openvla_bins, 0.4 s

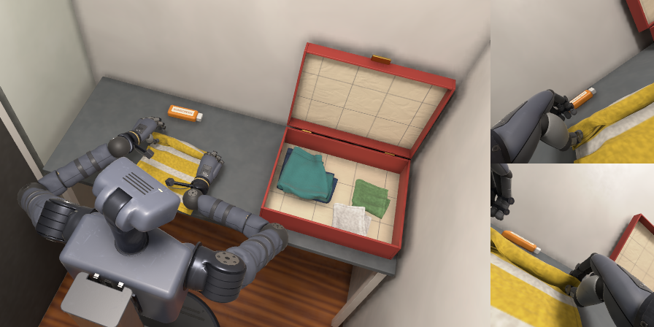R -132 -12 1739, 12 -17 98, 34 -92 -20, 1, tips 16 41 123, 20 59 126, 5 55 126, -13 49 122, -27 51 109. L -325 -109 1744, 24 19 95, -39 92 -8, 31, tips 15 -24 124, 21 -70 125, 4 -70 125, -13 -71 122, -27 -72 109. Base. Camera 1484, 7 -55 -83

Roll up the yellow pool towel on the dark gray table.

128 128 128 128 128 128 1 128 128 128 128 128 128 128 128 128 128 128 128 128 128 128 133 115 132 83 110 135 83 128 128 128 128 128 128 128 128 128 128 128 128 128 128 128 128 128 128
